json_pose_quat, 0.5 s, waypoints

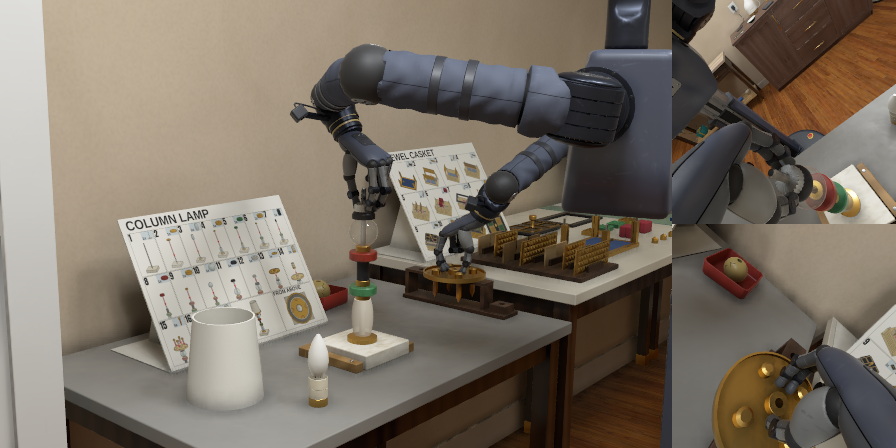R 449 -296 90, 0 0 -100, 98 -18 0, 33, tips 15 25 124, 24 72 125, 6 73 125, -10 40 65, -21 39 59. L 483 121 296, 0 0 -100, 96 -28 -1, 24, tips 11 -26 124, 25 -66 125, 6 -65 125, -10 -43 56, -22 -42 51. Base. Camera -208 1562 560, 45 -87 -19, -89 -46 0
{"right": {"position": [0.449, -0.296, 0.090], "rotation": [0.001, -0.769, -0.639, 0.000], "gripper": 0.033, "thumb": [0.015, 0.025, 0.124], "index": [0.024, 0.072, 0.125], "middle": [0.006, 0.073, 0.125], "ring": [-0.010, 0.040, 0.065], "little": [-0.021, 0.039, 0.059]}, "left": {"position": [0.483, 0.121, 0.296], "rotation": [0.002, -0.800, -0.599, 0.001], "gripper": 0.024, "thumb": [0.011, -0.026, 0.124], "index": [0.025, -0.066, 0.125], "middle": [0.006, -0.065, 0.125], "ring": [-0.010, -0.043, 0.056], "little": [-0.022, -0.042, 0.051]}, "base": [0.000, 0.000, 0.000]}

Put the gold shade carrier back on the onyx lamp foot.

{"right": {"position": [0.449, -0.295, 0.089], "rotation": [0.000, -0.769, -0.639, -0.001], "gripper": 0.021, "thumb": [0.015, 0.026, 0.124], "index": [0.024, 0.063, 0.125], "middle": [0.006, 0.064, 0.125], "ring": [-0.010, 0.040, 0.066], "little": [-0.021, 0.039, 0.060]}, "left": {"position": [0.483, 0.122, 0.296], "rotation": [0.002, -0.802, -0.597, 0.001], "gripper": 0.038, "thumb": [0.017, -0.018, 0.124], "index": [0.025, -0.073, 0.126], "middle": [0.006, -0.072, 0.125], "ring": [-0.010, -0.042, 0.058]}}
